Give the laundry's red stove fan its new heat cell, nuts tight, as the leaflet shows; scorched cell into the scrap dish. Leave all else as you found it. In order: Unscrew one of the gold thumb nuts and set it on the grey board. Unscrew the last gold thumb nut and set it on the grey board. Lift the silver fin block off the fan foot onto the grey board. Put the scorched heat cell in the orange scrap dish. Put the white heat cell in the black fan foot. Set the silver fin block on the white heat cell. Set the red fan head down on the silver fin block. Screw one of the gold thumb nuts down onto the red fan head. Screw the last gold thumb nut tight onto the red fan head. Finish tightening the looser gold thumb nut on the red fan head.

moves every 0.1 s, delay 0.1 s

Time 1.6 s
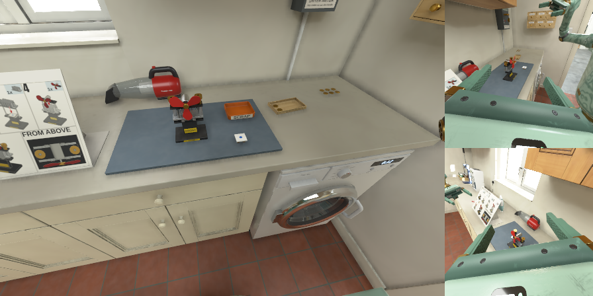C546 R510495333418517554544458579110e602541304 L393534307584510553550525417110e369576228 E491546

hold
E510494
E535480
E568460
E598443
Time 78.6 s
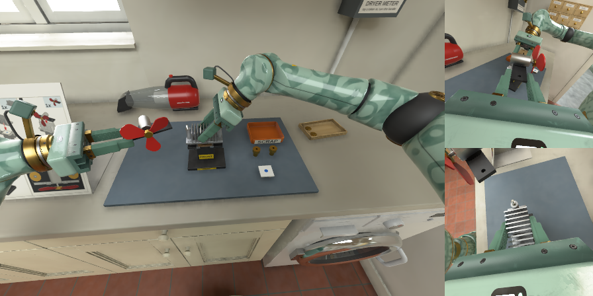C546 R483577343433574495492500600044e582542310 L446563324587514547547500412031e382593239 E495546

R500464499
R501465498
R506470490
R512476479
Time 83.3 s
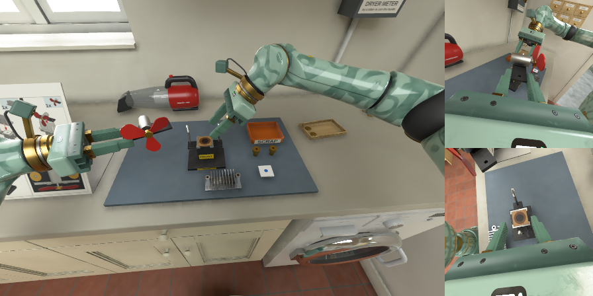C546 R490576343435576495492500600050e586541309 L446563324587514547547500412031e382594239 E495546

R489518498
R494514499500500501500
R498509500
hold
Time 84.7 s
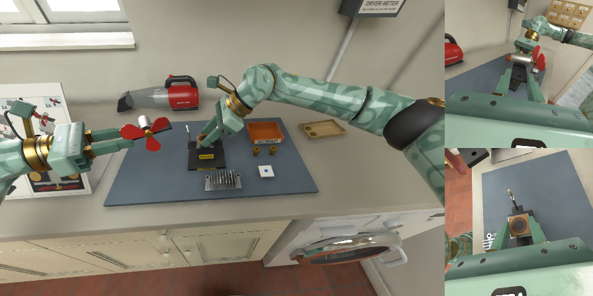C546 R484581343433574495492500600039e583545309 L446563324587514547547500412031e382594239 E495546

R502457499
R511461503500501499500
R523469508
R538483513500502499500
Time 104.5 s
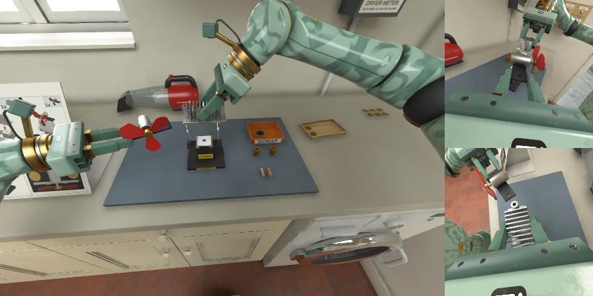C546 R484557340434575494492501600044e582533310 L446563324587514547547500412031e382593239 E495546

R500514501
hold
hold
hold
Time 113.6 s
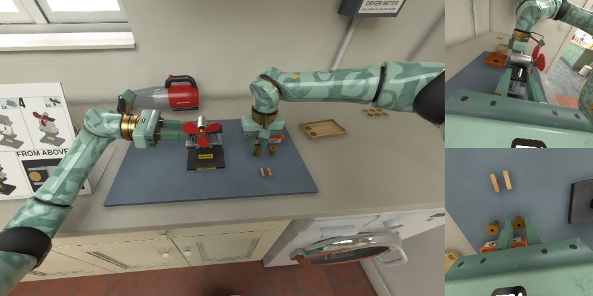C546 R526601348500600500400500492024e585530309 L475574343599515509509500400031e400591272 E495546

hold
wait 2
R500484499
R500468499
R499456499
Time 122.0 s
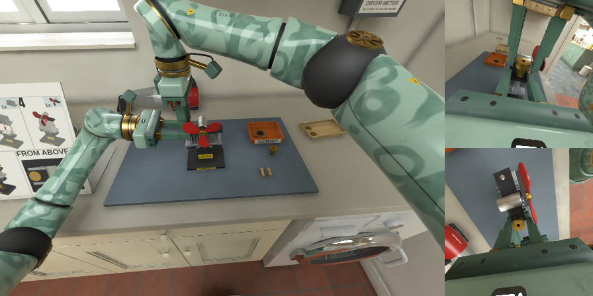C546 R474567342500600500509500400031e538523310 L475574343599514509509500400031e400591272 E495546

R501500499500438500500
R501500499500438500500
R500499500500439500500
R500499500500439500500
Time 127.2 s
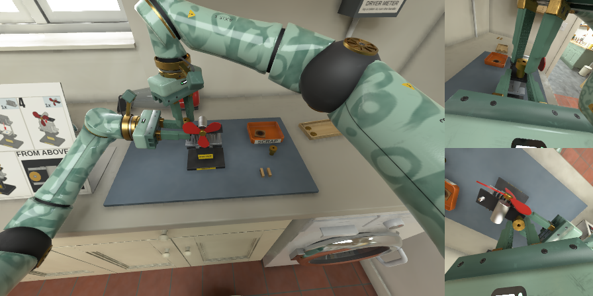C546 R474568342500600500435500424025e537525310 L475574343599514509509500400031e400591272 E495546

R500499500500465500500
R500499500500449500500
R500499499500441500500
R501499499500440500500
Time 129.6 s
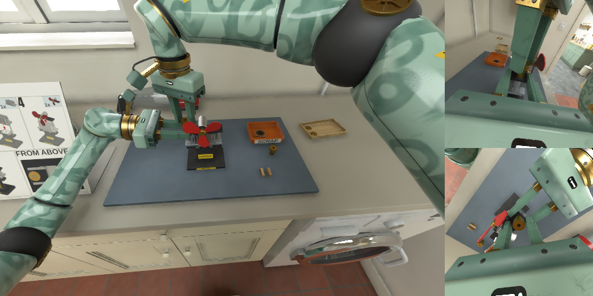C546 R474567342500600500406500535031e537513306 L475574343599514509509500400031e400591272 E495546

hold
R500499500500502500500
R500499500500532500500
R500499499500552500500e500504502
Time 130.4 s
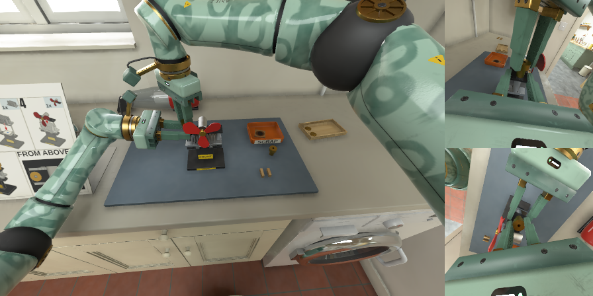C546 R474568342500600500441500581023e537515307 L475575343599514509509500400031e400591273 E495546

R500499499501562500500
R500499499501561500500
R500499499501561500500
R500499499501561500500
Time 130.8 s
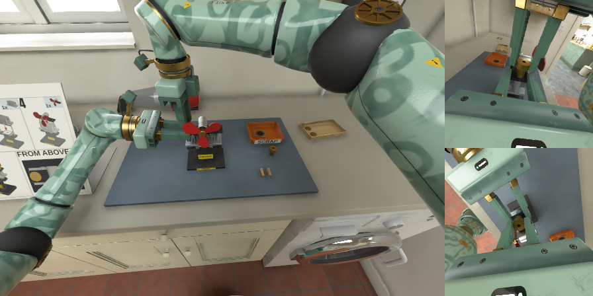C546 R474568342500600500528500596023e537516307 L475575343599514509509500400031e400591272 E495546

R500499499501561500500e503506503
R500499499501561500500
R500499499501561500500
R500499499501562500500
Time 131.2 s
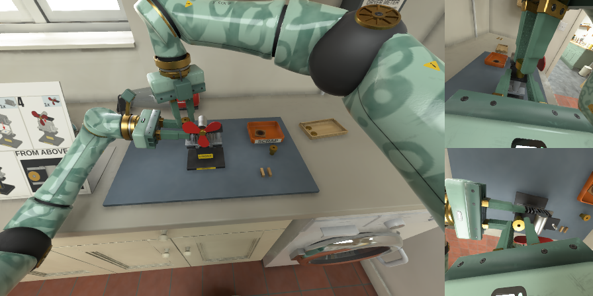C546 R474567342500600499592500539023e537517308 L475574342599514509509500400031e400591272 E495546

R500499499501562500500
R500499499501561500500
R500499499501561500500
R500499499501562500500
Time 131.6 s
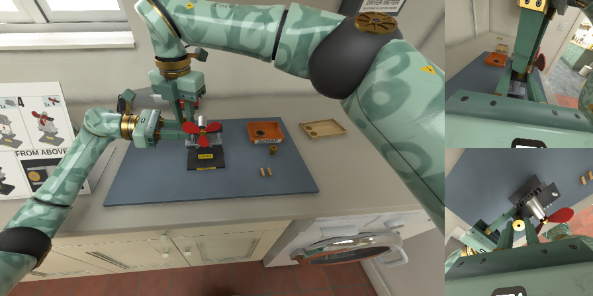C546 R474567342500600500588500452023e538518308 L475574342599514509509500400031e400591272 E495546

R500499499500561500500
R500499499500560500500e498508502
R500499499500561500500
R500499499500562500500
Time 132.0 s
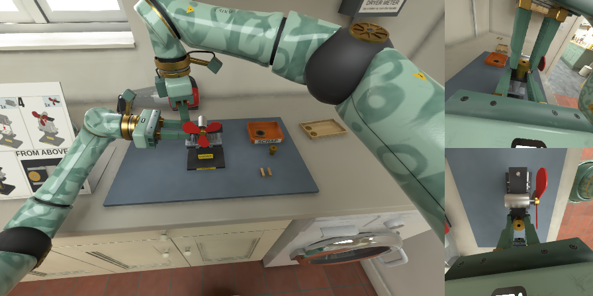C546 R474568342500600500518500402023e538521309 L475574343599514509509500400031e400591272 E495546

R500499499501562500500
R500499499501556500510
R500499499501530500508
R500499499500498500500
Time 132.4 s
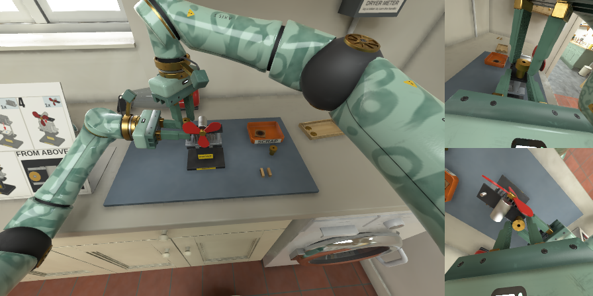C546 R474568342500600500440500420032e537524310 L475574343599514509509500400031e400591272 E495546

R500499499500468500500
R500500500500449500500
R501500500500440500500
R501499500500439500500
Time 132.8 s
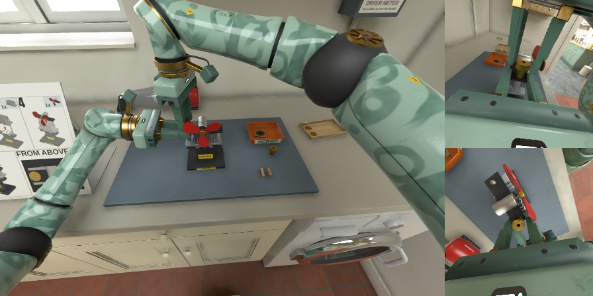C546 R474568342500600500487500401031e537522309 L475574343599514509509500400031e400591272 E495546

R500499499499439500500
R500500499499439500500
R500499499500439500500
R500499500500438500500
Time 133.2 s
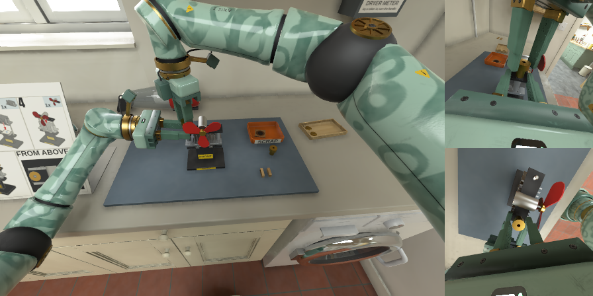C546 R474568342500600500569500428031e537520309 L475574343599514509509500400031e400591272 E495546

R500499499500439500500e501497499
R500499499500439500500
R501499500500438500500
R500499500500438500500
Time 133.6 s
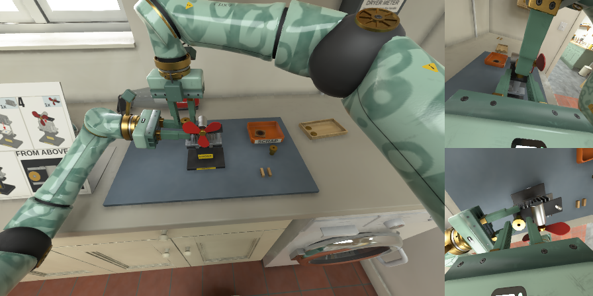C546 R474568342500600500600500509031e538518308 L475574342599514509509500400031e400591272 E495546

R500500499499439500500
R500500499499439500500
R500499500500439500500
R500499500500439500500
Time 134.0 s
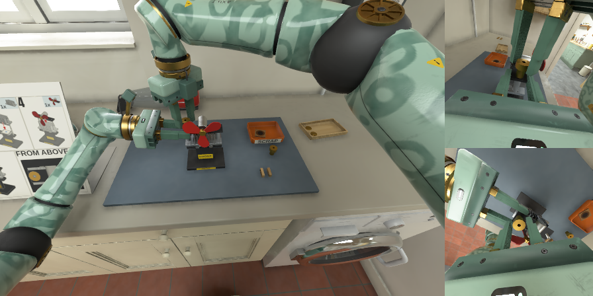C546 R474568342500600500555500584031e537516308 L475574343599514509509500400031e400591272 E495546

R501499499500439500500
R501500499500438500500
R500499500500438500500
R500499499499439500500
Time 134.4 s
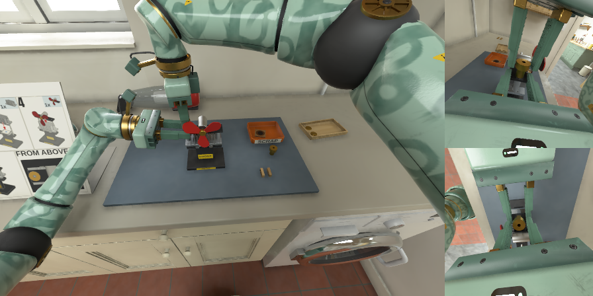C546 R474568342500600500469500595031e537514307 L475574343599514509509500400031e400591272 E495546

R500499500499439500500
R501500500500438500500
R500500500500439500500
R500499499500443499500
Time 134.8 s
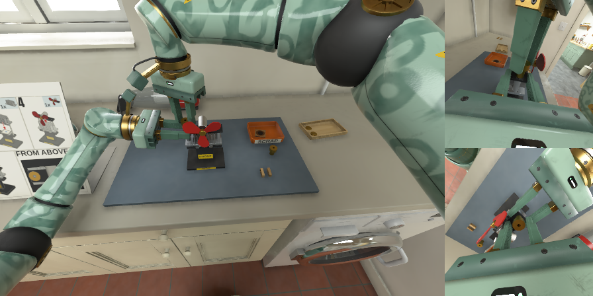C546 R474568342500600500406500535031e537513307 L475574343599514509509500400031e400591272 E495546

R500499499500464499500
R500499499500486500500
hold
hold
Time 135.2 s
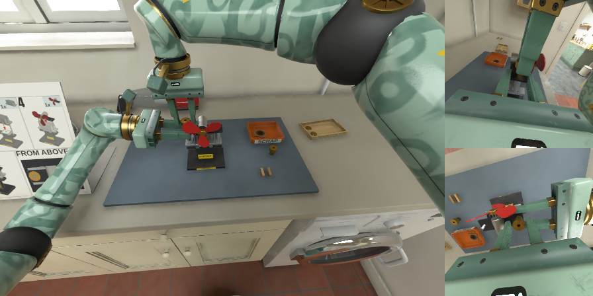C546 R474567342500600500400500492031e537512306 L475574343599514509509500400031e400591272 E495546

R501500500500507500469
R501500500500516500500
R501500500500535500500e501504502
R500500499500552500500
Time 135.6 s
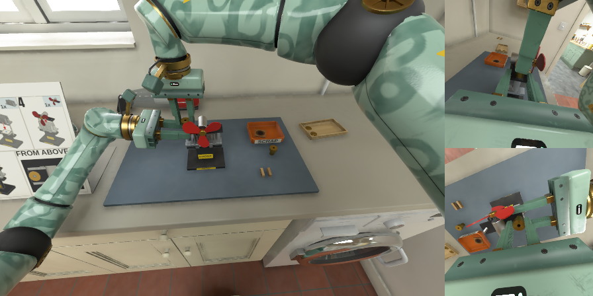C546 R474568342500600500400500509024e537513306 L475574343599514509509500400031e400591273 E495546

R500500499500559500500
R500500499501560500500
R501500499501561500500
R501500499501562500500
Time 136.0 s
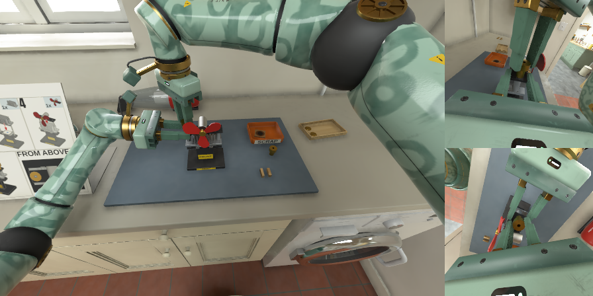C546 R474568342500600500442500581024e537515307 L475575343599514509509500400031e400591272 E495546

R501500499500561500500
R500500499500562500500
R500500499501561500500
R500500499501561500500e502506503
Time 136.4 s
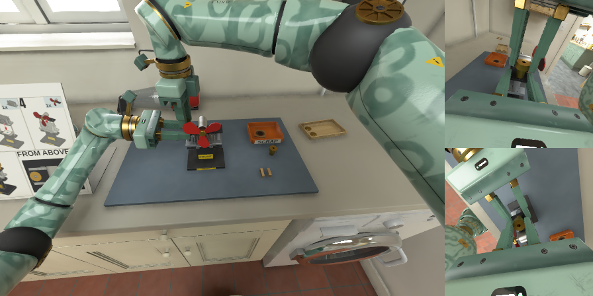C546 R474568342500600500528500596024e537515307 L475575343599514509509500400031e400591272 E495546

R501500499501561500500
R501500499501562500500
R500499499501561500500
R500500499500561500500
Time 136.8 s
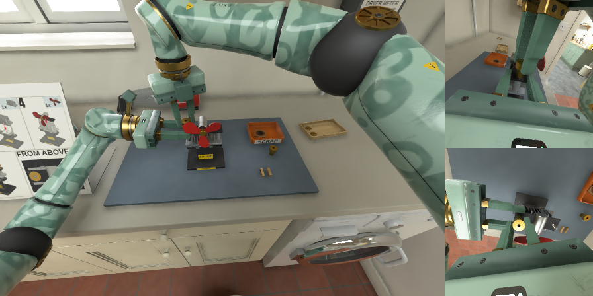C546 R474568342500600500592500539024e538517308 L475574343599514509509500400031e400591272 E495546

R500500499500562500500
R500500499500561500500
R500500499500561500500
R500500499501562500500
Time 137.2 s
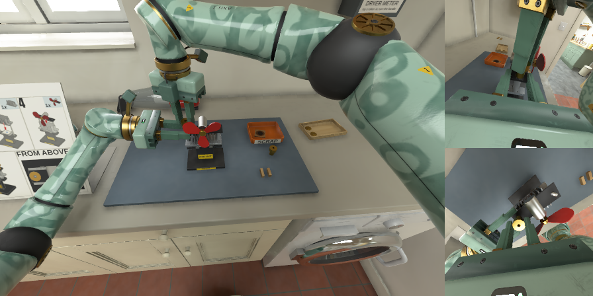C546 R474568342500600500588500453024e537519308 L475574343599514509509500400031e400591272 E495546

R500499499501561500500e501508502
R500499499501561500500
R500499499500562501500
R500499499500562501500
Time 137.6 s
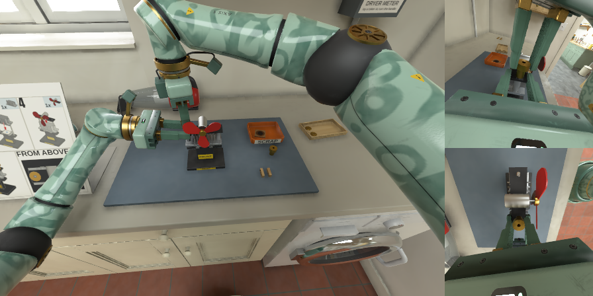C546 R474568342501600500518500402024e537521309 L475574343599514509509500400031e400591272 E495546

R500499499501561500500
R500499499500556500510
R500499499500529500507
R500500500500498500500
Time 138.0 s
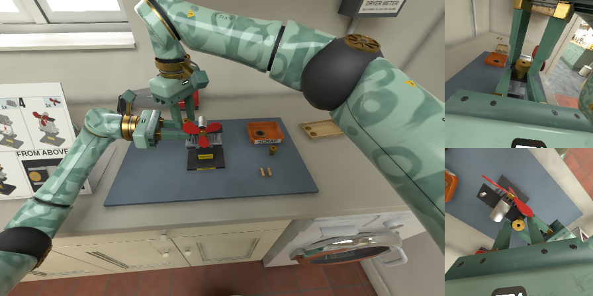C546 R474568342500600500440500420034e537524310 L475574343599514509509500400031e400591272 E495546

R500500500500468500500
R500500499500449500500
R501499499500441500500
R501499500500439500500
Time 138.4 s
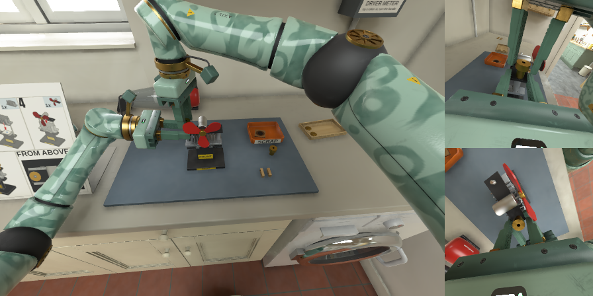C546 R474568342500600500487500401031e537523309 L475574343599514509509500400031e400591272 E495546

R500499500500439500500
R500500499500439500500
R500500499500439500500
R500499499500438500500
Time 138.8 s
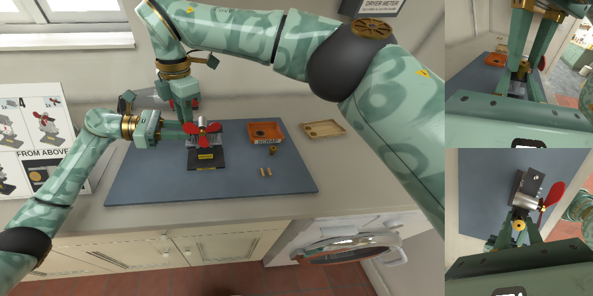C546 R474568342500600500570500428031e538520309 L475574343599514509509500400031e400591272 E495546

R500499499499439500500
R500499499499439499500e499498498
R500499500500439500500
R500499500500439500500
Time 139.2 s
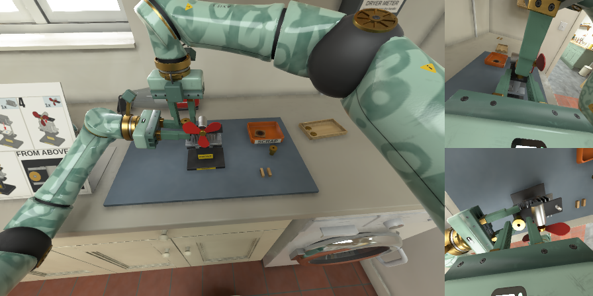C546 R474568342500600500600500509031e537518308 L475574343599514509509500400031e400591272 E495546

R501499500500439500500
R500500499500439500500
R500500500499439500500
R500499500499439500500
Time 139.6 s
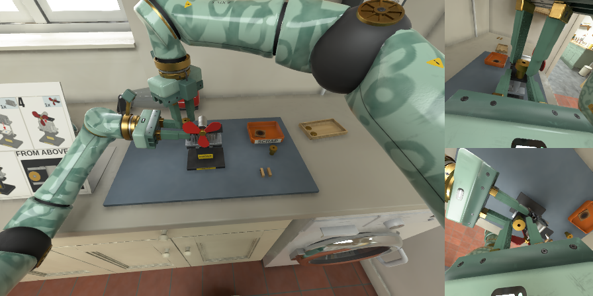C546 R474568342500600500555500584031e537516308 L475574343599514509509500400031e400591273 E495546

R501499499500439500500
R501499499500439500500
R500499500499439500500
R500499499499439500500
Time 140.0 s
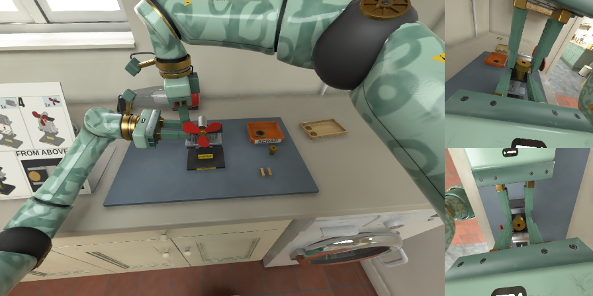C546 R474568342500600500469500595031e537514307 L475574343599514509509500400031e400591272 E495546

R500500500500439500500
R501500500500439500500
R500500499500439500500
R500499499499444500469
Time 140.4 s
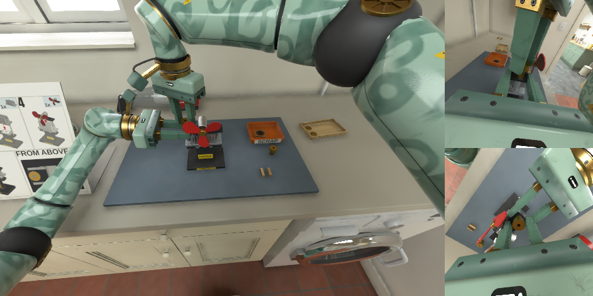C546 R474568342500600500407500536031e537513307 L475574343599514509509500400031e400591272 E495546

hold
R500499499500502500500
R500499500501532500500
R500500500501552500500e500504502
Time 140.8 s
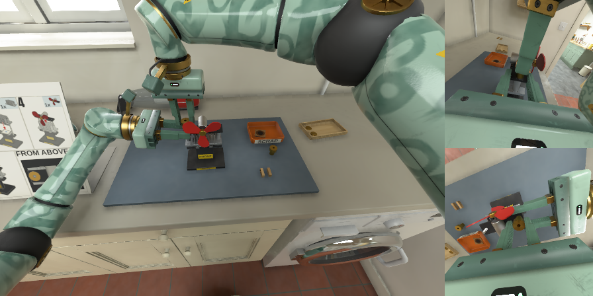C546 R474568342500600500400500509024e537513306 L475574342599514509509500400031e400591272 E495546

R500499500500560500500
R500499500500562500500
R501499499500562500500
R501500499501561500500
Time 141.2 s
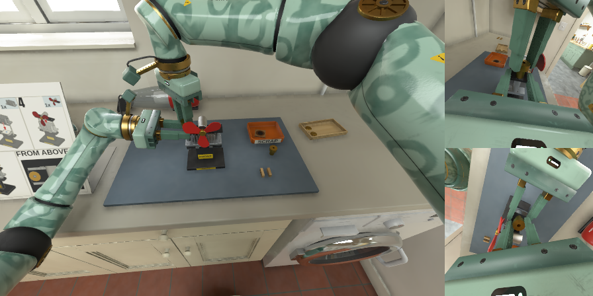C546 R474568342500600500442500582024e537514307 L475574343599514509509500400031e400591272 E495546

R501500499501561500500
R500499499501562500500
R500500499501561500500
R500500499501560500500e502506503
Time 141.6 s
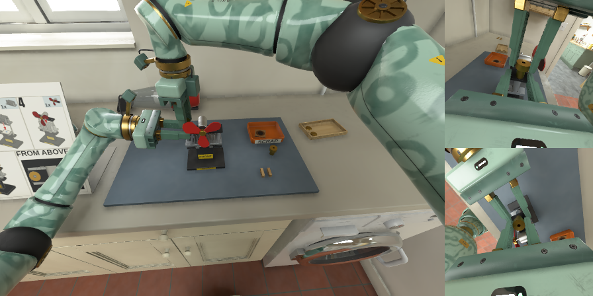C546 R474568342500600500528500596024e537515307 L475574343599514509509500400031e400591272 E495546

R500499499501561500500
R500499500501561500500
R500500499501561500500
R500499499501561500500
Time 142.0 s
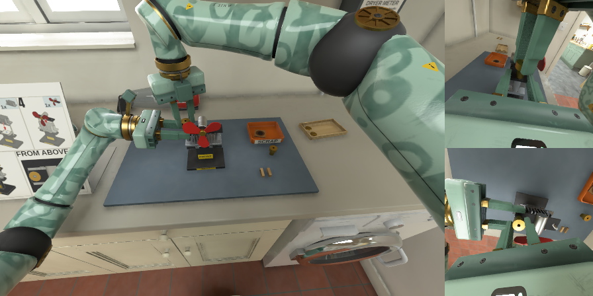C546 R474568342500600500592500539024e537517308 L475574343599514509509500400031e400591272 E495546

R500499499500561500500
R500499499500562500500
R500499499500561500500
R500499499500562500500
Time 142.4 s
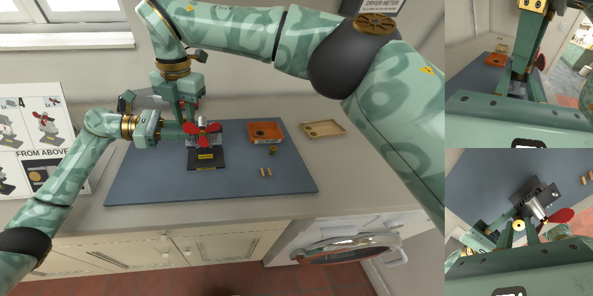C546 R474568342500600500588500452024e538519309 L475574343599514509509500400031e400591272 E495546

R500499499500561500500
R500499499501561500500e500508502
R500499499501562500500
R500499499500561500500
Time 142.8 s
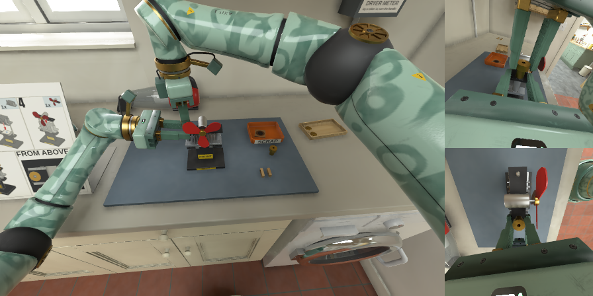C546 R474568342500600500518500402024e538521309 L475574343599514509509500400031e400591272 E495546

R500500499500561500500
R500499499501557500500
R500499499501536500500
hold
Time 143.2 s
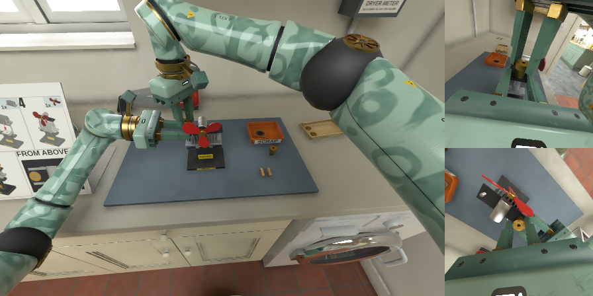C546 R474568342500600500439500421024e537524310 L475575343599514509509500400031e400591272 E495546

hold
R500499499501500500500
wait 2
R500499499500500500510
R500499499500500500507
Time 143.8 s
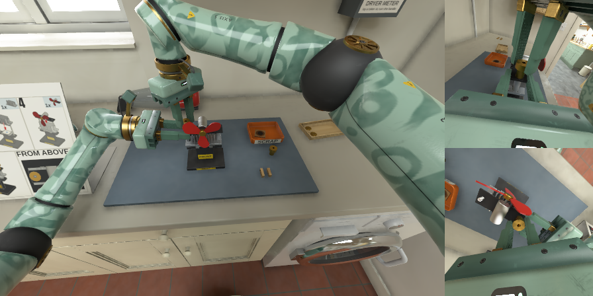C546 R474568342500600500435500424024e537524310 L475575343599514509509500400031e400591272 E495546

hold
hold
R501497500501497500500
R501485500500479500500
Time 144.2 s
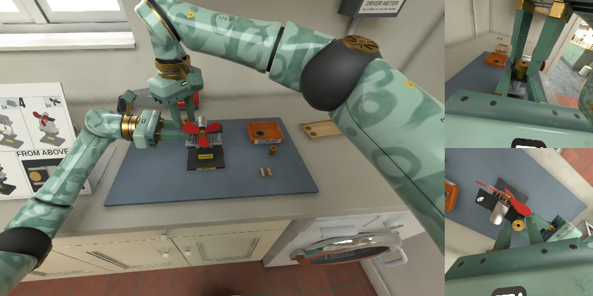C546 R474568342500600500435500424031e537524310 L475575343599514509509500400031e400591272 E495546

R502473500500460500500
R508473499500449500500
R516480500500446500503
R525489502499444500500
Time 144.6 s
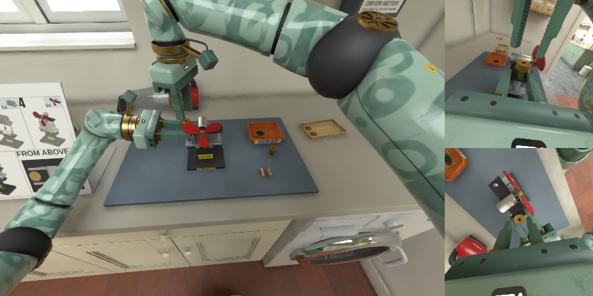C546 R475560342500600500478500402031e538517308 L475575343599514509509500400031e401591272 E495546

R531496503499444500500
R534499503500443500500
R534500503500444499500
R534501503499444499500
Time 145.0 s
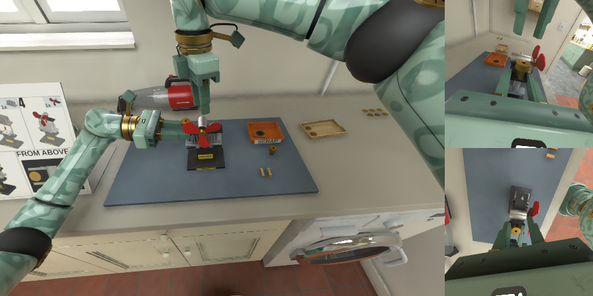C546 R487557343499600500557501418034e550513309 L475575343599514509509500400031e400591272 E495546

R533502503499444499500e530500500
R534504503500444500500e531501500
R534506503500444500500
R534507503499444500500
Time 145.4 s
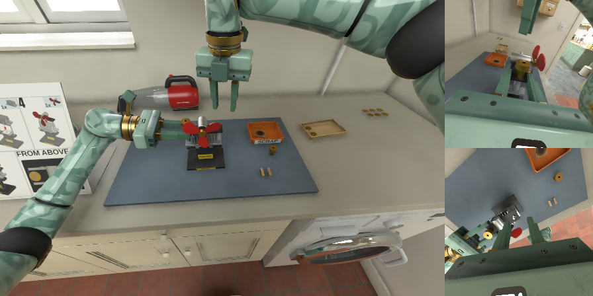C546 R501559345500600500599500486034e563512309 L475575343599514509509500400031e400591272 E495546

R534508503499444499500
R534508503500444500500
R533509503500445500500
R533510503499444500500
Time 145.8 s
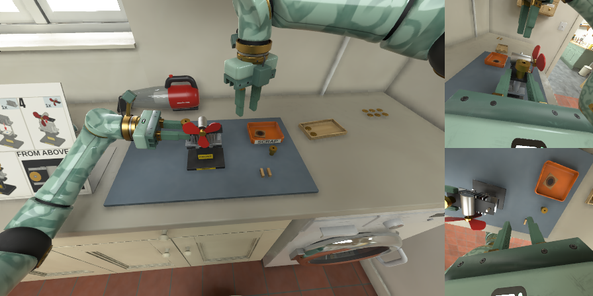C546 R515562346500600500578500562034e576512307 L475575343599514509509500400031e400591272 E495546

R533510503499444499500
R531511502500444500500
R529514503500444500500
R526518502500444500500
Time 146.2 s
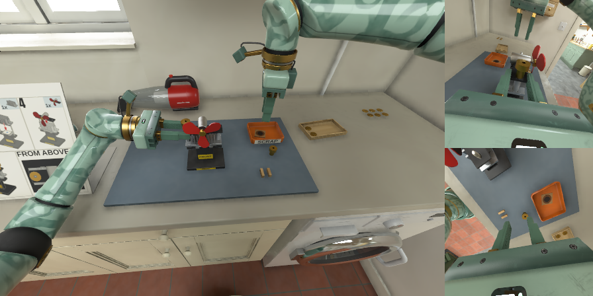C546 R529567348500600500508500600034e586513304 L475575343599514509509500400031e400591272 E495546

R523521502499444500500
R518525501499444500500
R513531501500444499500
R506536500500444500500
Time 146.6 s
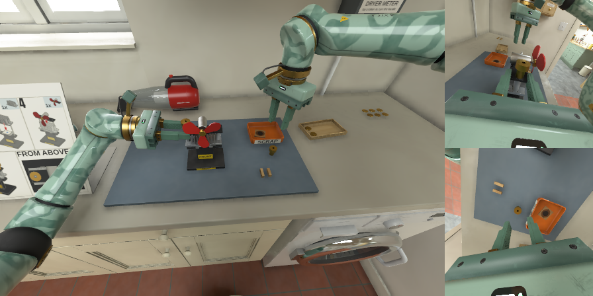C546 R539576349500600500432500574034e593516302 L475575343599514509509500400031e400591272 E495546

R502538499500447500500
R501534499500456500500
R500525499500467500500
R500512499500482500500
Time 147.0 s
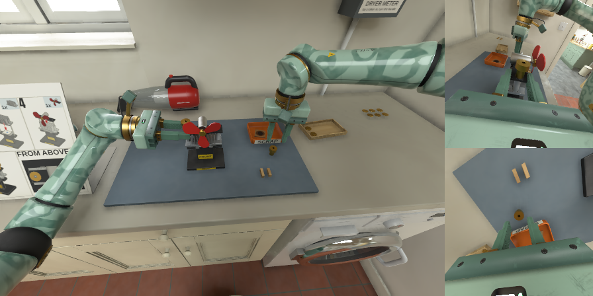C546 R540592349500600500400500508034e594522303 L475575343599514509509500400031e400591272 E495546

R500504499
hold
hold
R500505499
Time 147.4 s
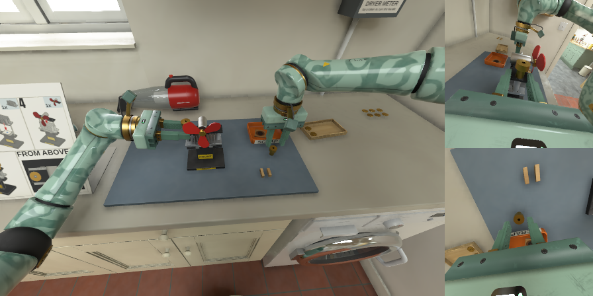C546 R540595349500600500400500492034e594524303 L475575343599514509509500400031e400591272 E495546

R500511499
R501514499
R501511499
R500507499
